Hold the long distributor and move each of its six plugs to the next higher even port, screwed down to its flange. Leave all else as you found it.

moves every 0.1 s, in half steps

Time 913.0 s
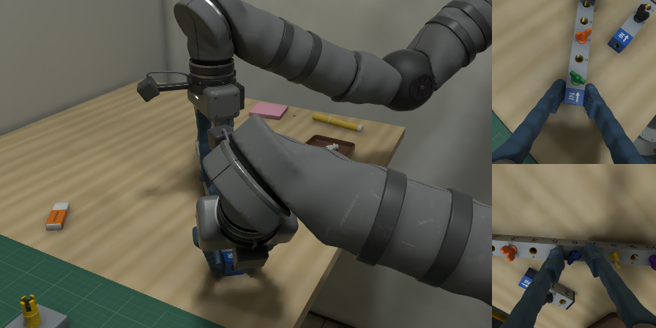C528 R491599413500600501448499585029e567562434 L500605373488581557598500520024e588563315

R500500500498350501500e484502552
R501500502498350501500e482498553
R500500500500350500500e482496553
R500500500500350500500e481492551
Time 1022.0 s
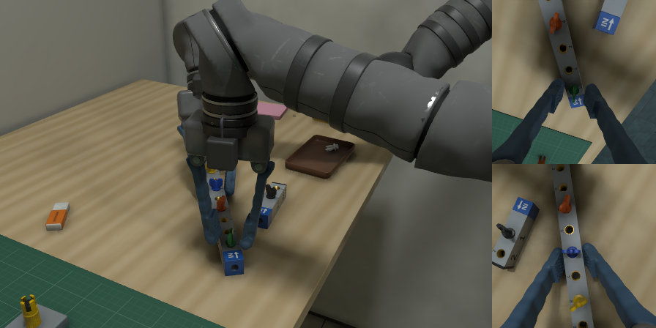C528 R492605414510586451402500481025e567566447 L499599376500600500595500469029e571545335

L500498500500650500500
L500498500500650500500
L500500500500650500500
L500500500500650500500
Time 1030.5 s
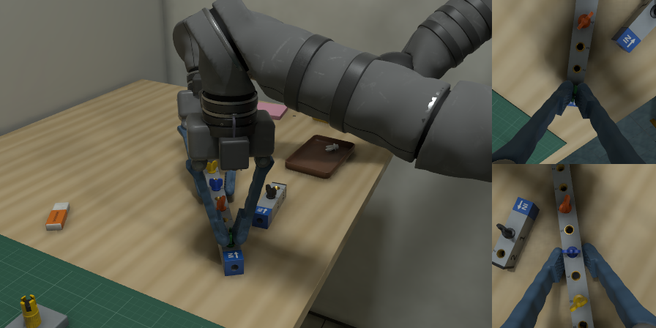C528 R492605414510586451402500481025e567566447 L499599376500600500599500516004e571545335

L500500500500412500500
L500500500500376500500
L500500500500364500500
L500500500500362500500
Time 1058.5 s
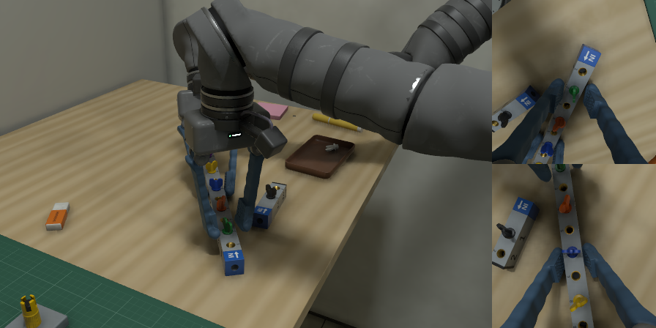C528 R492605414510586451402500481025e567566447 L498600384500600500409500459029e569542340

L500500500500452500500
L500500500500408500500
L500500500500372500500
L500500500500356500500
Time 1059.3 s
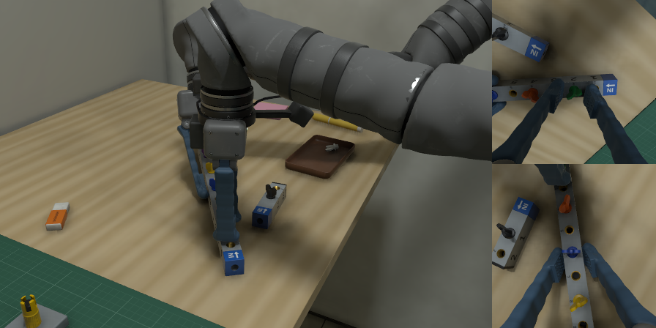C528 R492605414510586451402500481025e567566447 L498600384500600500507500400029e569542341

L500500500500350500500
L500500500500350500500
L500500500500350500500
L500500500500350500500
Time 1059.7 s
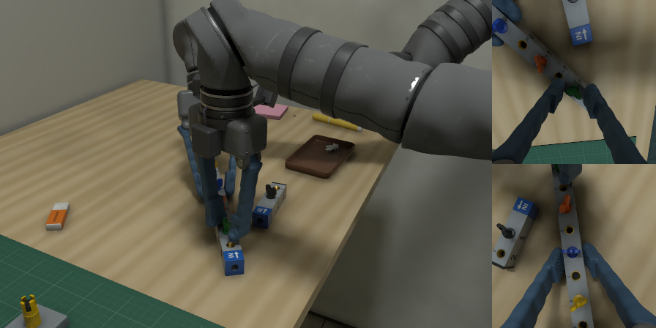C528 R492605414510586451402500481025e567566447 L498600384500600500579500438029e569542341

L500500500500350500500
L500500500500356500500
L500500500500396500500
L500500500500442500500
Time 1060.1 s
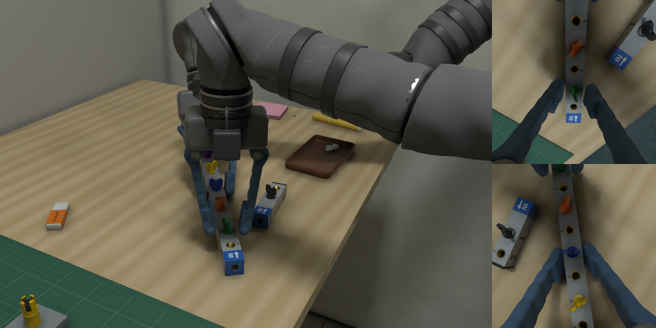C528 R492605414510586451402500481025e567566447 L498600384500600500599500512029e569542341

L500500500500478500500
L500500500500494500471
hold
hold
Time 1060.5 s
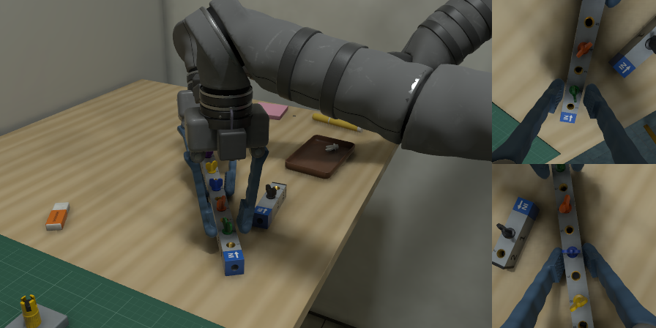C528 R492605414510586451402500481025e567566447 L498600384500600500598500522029e569542342

hold
hold
hold
hold
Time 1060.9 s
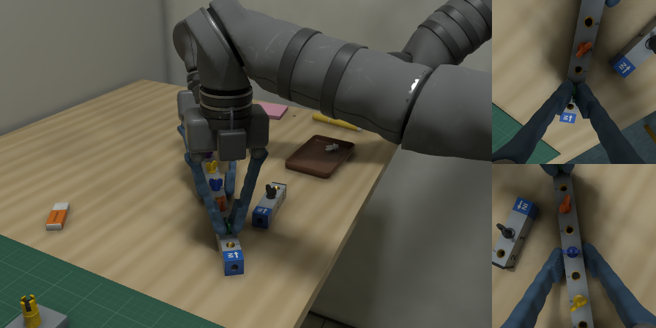C528 R492605414510586451402500481025e567566447 L498600384500600500598500522004e570542342

hold
L500498500500540500500
L500498500500580500500
L500498500500614500500
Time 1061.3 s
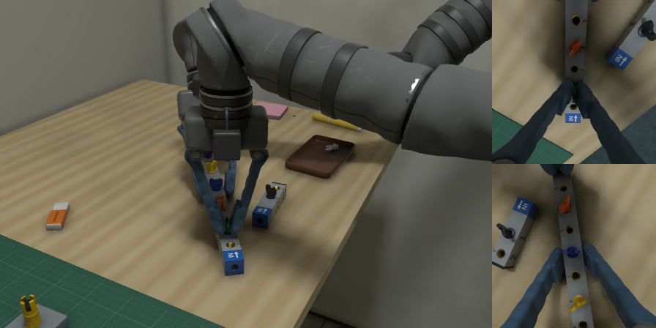C528 R492605414510586451402500481025e567566447 L498600384500600500600500497004e569542341

L500500500500626500500
L500500500500628500500
L500500500500630500500
L500500500500630500500
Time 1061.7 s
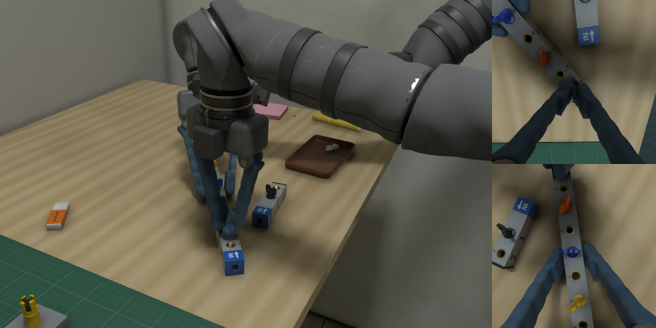C528 R492605414510586451402500481025e567566447 L498600384500600500574500432004e569542341

L500500500500630500500
L500500500500630500500
L500498500500626500500
L500498500500608500500
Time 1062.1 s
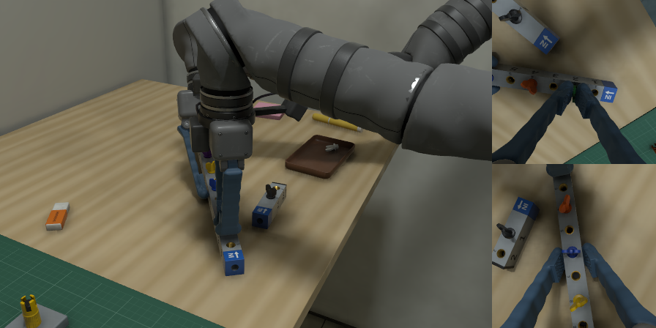C528 R492605414510586451402500481025e567566447 L498600384500600500511500401004e569542341

L500498500500582500500
L500500500500550500500
hold
hold
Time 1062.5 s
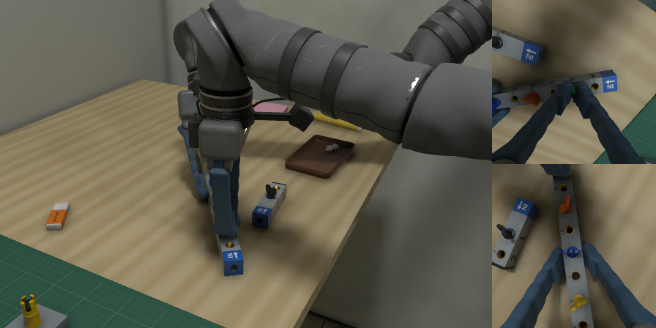C528 R492605414510586451402500481025e567566447 L498600384500600500484500401005e569542341

hold
hold
L502498501500504500523
hold
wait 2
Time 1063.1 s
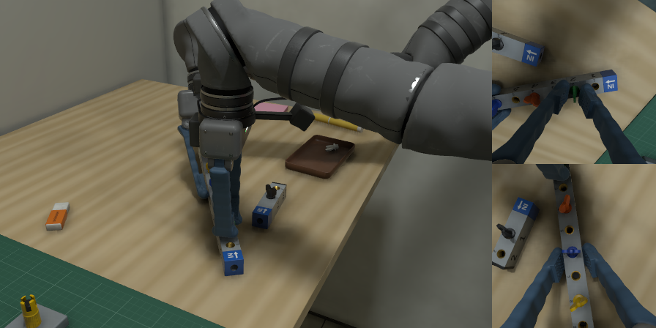C528 R492605414510586451402500481025e567566447 L498600384500600500483500401027e569542341

hold
hold
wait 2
L499482498
R500498500 L499460498
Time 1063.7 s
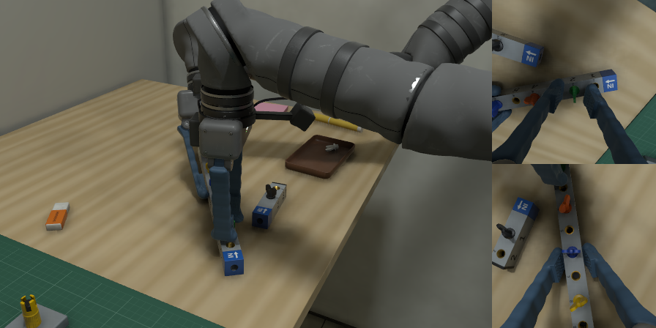C528 R492605414510586451402500481025e567566447 L498600384500600500482500402029e569542340

R500486500 L499432498
R499474504 L501412498500500500540
R493464519500504500500 L503396489499500498540
R488462537500510500500 L506386476499500498540
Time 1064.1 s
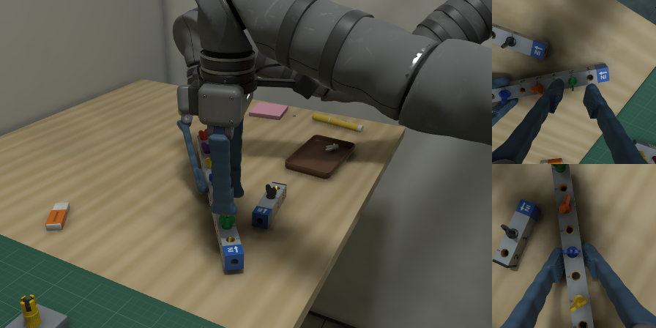C528 R492603415510587451402500481025e567566448 L498587383499600500482500402029e567537338

R480470560500522500500 L506390463499500498540
R473482580500532500500 L508398454500500500540
R469492594500538500500 L508416456499500498522
R464498602500542500500 L508434462499500498500e491450455
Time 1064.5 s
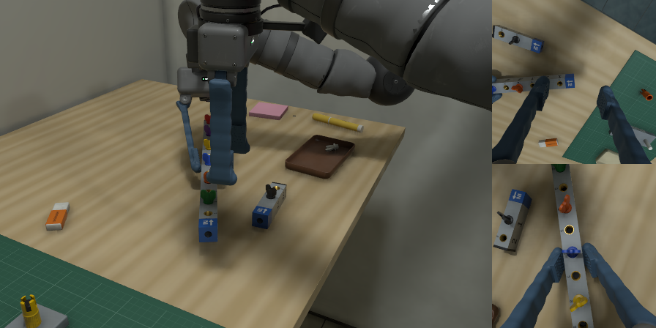C528 R488599426502586450400500496025e566566452 L499570377499600500482500402069e565530331

R465498604500544500500e501504527 L506460477e493460469
R465498604500544500500e501504525 L503480489
R466502599502542499500e500502521
R469506590502538499500
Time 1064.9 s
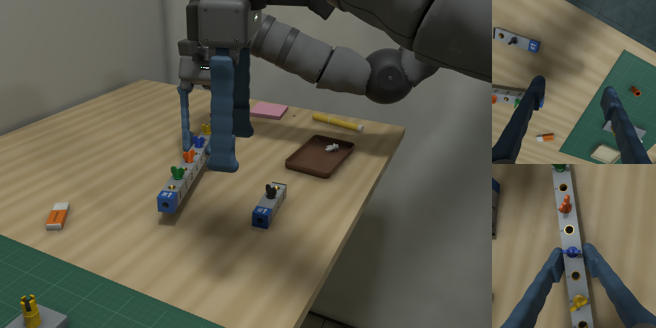C528 R482599443490586450402501520025e566566456 L500565374500600500482500402080e565525327

R477518571502526499500
R485528550501516502500
R492534529
R496530514
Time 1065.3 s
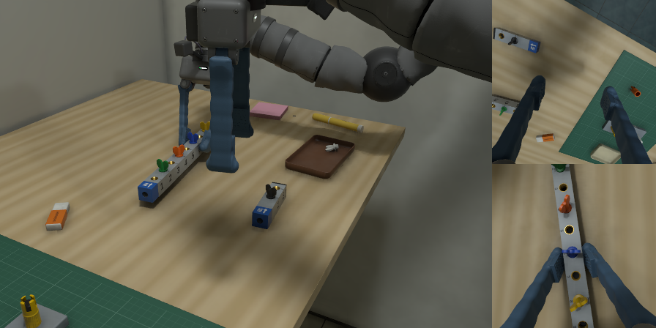C528 R479603452484586452405500532025e566566457 L500565374500600500482500402080e564524327

hold
R500508500502500499500
hold
hold
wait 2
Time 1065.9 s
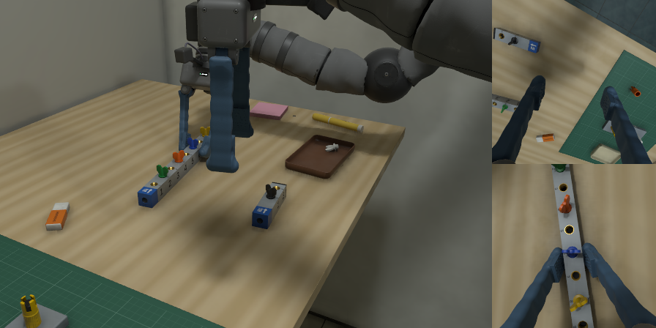C528 R479605453484586452405500532025e566566457 L500565374500600500482500402080e564524327

R500500500500500500522
hold
hold
hold
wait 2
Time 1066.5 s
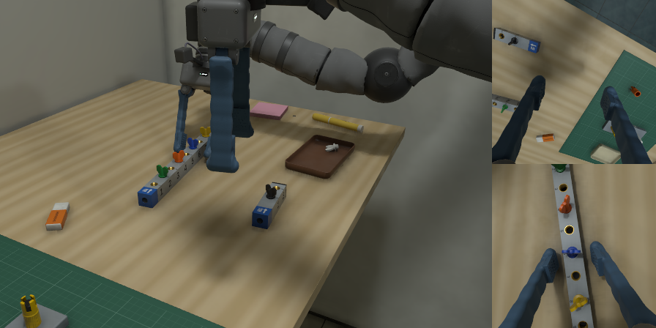C528 R479605453484586452405500532047e566566457 L500565374500600500482500402080e564524327

R500502500
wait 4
R500480500
R500456500502500499500
R500424500508500498500
R501402502515500494534e478476540
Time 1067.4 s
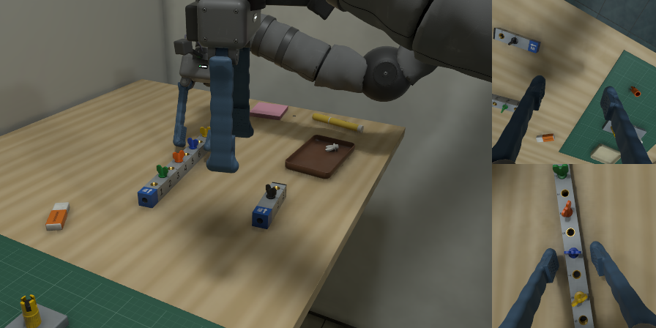C528 R479600453484587453405500532047e566566458 L500565374500600500482500402080e564524327

R501390504524500491500e468462557
R501388504532500489500
R501400504532498489500
R501420504528500490500
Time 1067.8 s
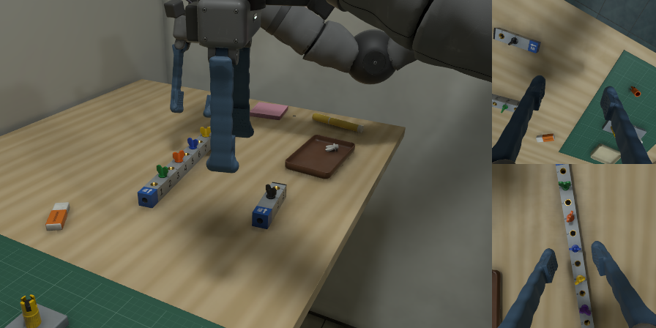C528 R479582453488594468405499532060e560559467 L500565374500600500482500402080e564524327

R501450504519500493500
hold
hold
R500498500
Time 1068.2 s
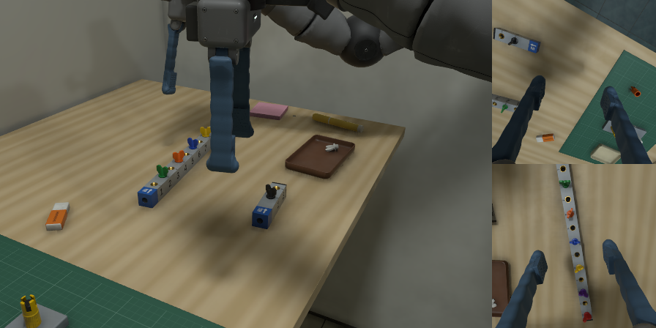C528 R479576454491597476405500532081e557554471 L500565374500600500482500402080e565524327

hold
hold
hold
hold
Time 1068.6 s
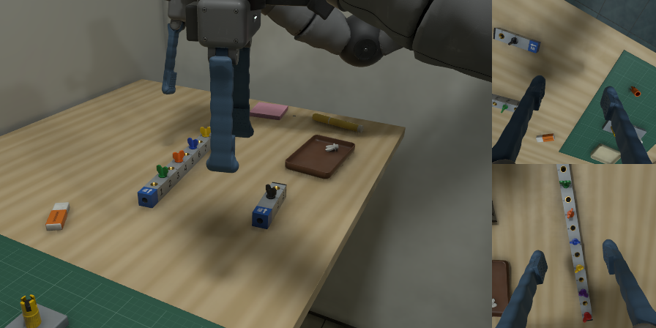C528 R479576454491597476405500532081e557554472 L500565374500600500482500402080e564524327

hold
hold
hold
hold
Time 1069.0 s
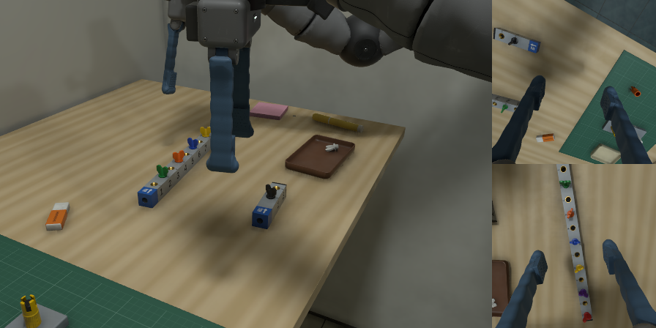C528 R479576454491597476405500532081e557554472 L500565374500600500482500402080e564524327

done
